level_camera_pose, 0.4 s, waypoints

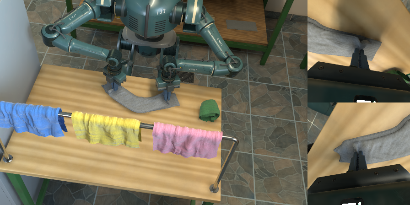R -97 1383 1154, 0 100 -1, 77 0 -64, 4. L 163 1383 1103, 5 99 -16, 97 0 26, 4. Base. Camera 2210, 6 79 61, 100 -7 0
R476846538500600499577500436004 L541846526505599484597500526004 B500500500

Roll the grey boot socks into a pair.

R476847539500600500577500436005 L541847526505599484597500526006
